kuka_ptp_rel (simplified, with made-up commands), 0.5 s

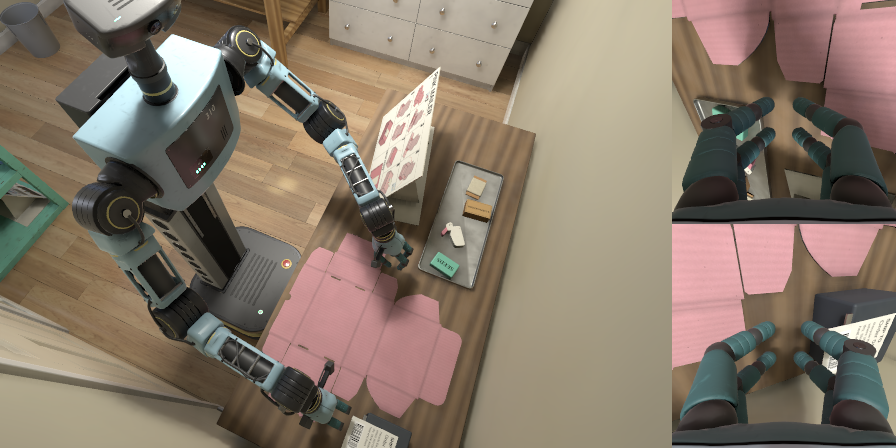R joints 24 20 1 75 20 -77 -5, 590 -368 68, 38 0 -92, 92 -1 38, 25, tips 19 -16 131, 19 25 131, -19 19 131, -19 -17 131. L joints 47 12 -59 68 28 -74 46, 594 68 66, 37 0 -93, -93 1 -37, 17, tips 19 16 131, 19 -17 131, -19 -17 131, -19 17 131. Torso joints 784. Base. Camera 609 -398 1113, -19 43 -89, 91 41 0

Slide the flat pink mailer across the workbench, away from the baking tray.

R: PTP_REL {A1 -0.37, A2 -0.91, A3 -0.61, A4 -2.44, A5 -0.66, A6 2.96, A7 -0.03}
R: GRIP(4.2)
R: SET_thumb({thumb_x 0.0, thumb_y 4.3, thumb_z -0.8})
R: SET_index({index_x 0.0, index_y -10.1, index_z -1.5})
R: SET_middle({middle_x 0.0, middle_y -5.5, middle_z -1.6})
R: SET_ring({ring_x 0.0, ring_y 10.5, ring_z -1.6})
L: PTP_REL {A1 -1.17, A2 0.03, A3 -0.38, A4 -1.92, A5 -0.54, A6 2.68, A7 -0.37}
L: GRIP(3.3)
L: SET_thumb({thumb_x 0.0, thumb_y -4.9, thumb_z -2.7})
L: SET_index({index_x 0.0, index_y 10.2, index_z -3.8})
L: SET_middle({middle_x 0.0, middle_y 10.2, middle_z -3.8})
L: SET_ring({ring_x 0.0, ring_y -10.2, ring_z -3.8})
